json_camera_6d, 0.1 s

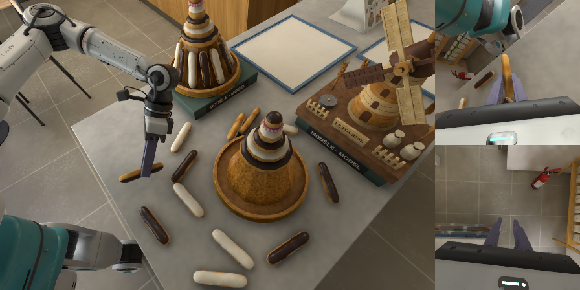R 22 460 55, 19 69 70, -84 48 -26, 32. L -201 69 623, -28 89 37, -30 -45 84, 23. Base. Camera 608, -5 -53 -84
{"right": {"position": [0.022, 0.460, 0.055], "rotation": [0.515, 0.536, -0.670, -0.837, 0.483, -0.257], "gripper": 0.032}, "left": {"position": [-0.201, 0.069, 0.623], "rotation": [-0.910, -0.128, -0.394, -0.301, -0.447, 0.842], "gripper": 0.023}, "base": [0.000, 0.000, 0.000]}

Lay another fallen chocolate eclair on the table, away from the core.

{"right": {"position": [0.023, 0.460, 0.055], "rotation": [0.514, 0.535, -0.670, -0.837, 0.483, -0.257], "gripper": 0.032}, "left": {"position": [-0.202, 0.079, 0.636], "rotation": [-0.912, -0.120, -0.391, -0.305, -0.439, 0.845], "gripper": 0.020}, "base": [0.000, 0.000, 0.000]}
